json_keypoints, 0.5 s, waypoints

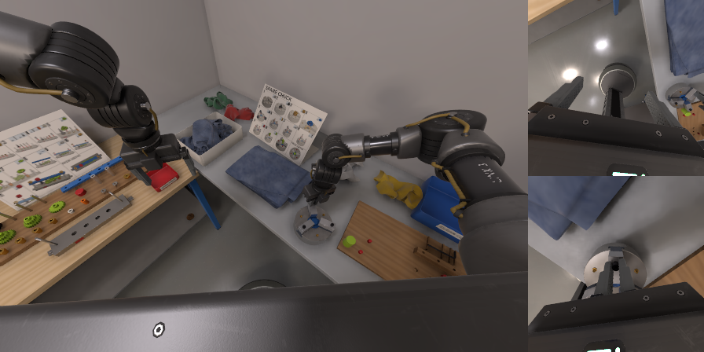R 461 -227 109, 0 0 -100, 27 -96 0, 12. L 431 238 369, 0 0 -100, 22 -97 0, 110. Base. Camera 124 -4 760, 60 -3 -80, -6 -100 0
{"right": {"points": [460.7, -226.4, 229.3, 456.6, -211.2, 109.2, 465.4, -242.0, 109.3]}, "left": {"points": [430.8, 238.3, 489.2, 445.1, 174.6, 369.4, 416.2, 301.3, 369.1]}, "base": [0.0, 0.0, 0.000]}

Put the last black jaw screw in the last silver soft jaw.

{"right": {"points": [461.5, -226.4, 229.0, 469.2, -220.3, 109.0, 453.8, -233.1, 109.0]}, "left": {"points": [431.2, 238.5, 489.0, 445.4, 174.7, 369.2, 416.5, 301.4, 368.9]}, "base": [0.0, -0.1, 0.000]}
